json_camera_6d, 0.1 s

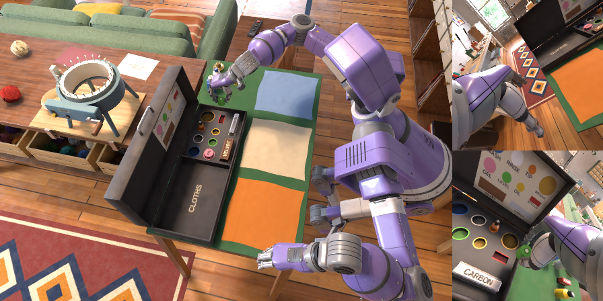R -20 -208 1304, 5 54 84, -96 -20 19, 23, tips 15 26 124, 25 64 126, 7 64 125, -10 43 56. L 155 295 860, 4 54 84, 98 13 -13, 96, tips 15 12 123, 21 -106 124, 4 -106 125, -13 -107 122. Base. Camera 1096, -4 -54 -84
{"right": {"position": [-0.020, -0.208, 1.304], "rotation": [-0.268, 0.817, -0.510, -0.962, -0.199, 0.186], "gripper": 0.023, "thumb": [0.015, 0.026, 0.124], "index": [0.025, 0.064, 0.126], "middle": [0.007, 0.064, 0.125], "ring": [-0.010, 0.043, 0.056]}, "left": {"position": [0.155, 0.295, 0.860], "rotation": [0.178, -0.831, 0.527, 0.983, 0.127, -0.132], "gripper": 0.096, "thumb": [0.015, 0.012, 0.123], "index": [0.021, -0.106, 0.124], "middle": [0.004, -0.106, 0.125], "ring": [-0.013, -0.107, 0.122]}, "base": [0.000, 0.000, 0.000]}

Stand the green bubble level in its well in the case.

{"right": {"position": [-0.033, -0.167, 1.278], "rotation": [-0.267, 0.816, -0.512, -0.963, -0.199, 0.184], "gripper": 0.008, "thumb": [0.017, 0.041, 0.120], "index": [0.022, 0.055, 0.124], "middle": [0.006, 0.058, 0.123], "ring": [-0.010, 0.042, 0.056]}, "left": {"position": [0.155, 0.295, 0.859], "rotation": [0.178, -0.831, 0.526, 0.983, 0.127, -0.132], "gripper": 0.096, "thumb": [0.015, 0.012, 0.123], "index": [0.021, -0.106, 0.124], "middle": [0.004, -0.106, 0.125], "ring": [-0.013, -0.107, 0.122]}, "base": [0.000, 0.000, 0.000]}
